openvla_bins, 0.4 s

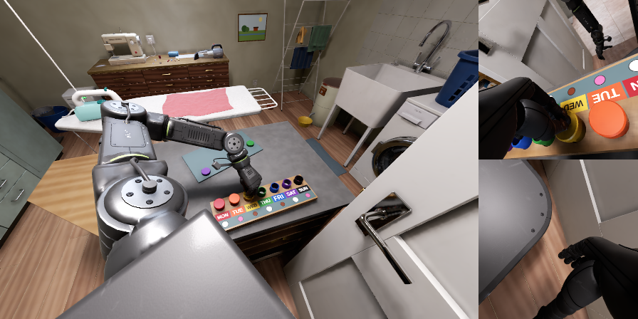R 167 893 543, -31 88 37, 67 -8 74, 81, tips 13 -10 103, 18 89 104, 3 90 105, -11 90 102, -24 88 86. L 33 124 594, 0 68 73, -69 -53 49, 0, tips 12 -37 104, 19 -40 105, 5 -40 104, -8 -34 51, -18 -33 46. Base. Head 48 47. Camera 1363, 0 -69 -73

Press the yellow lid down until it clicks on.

128 128 128 128 128 128 255 128 128 128 128 128 128 128 128 128 128 128 128 128 128 128 129 121 123 128 128 128 1 128 128 128 128 128 128 128 128 128 127 127 126 128 127 127 128 128 128 128 128
